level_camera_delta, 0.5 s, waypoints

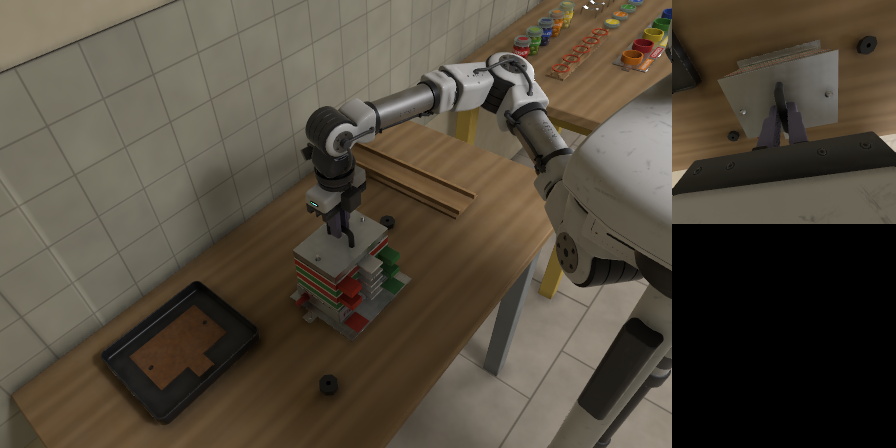R -41 679 676, 0 100 2, 66 -1 75, 12. Base. Camera 856, -5 70 71, 100 7 0

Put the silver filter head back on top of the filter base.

R500507501498500500528 B500500500
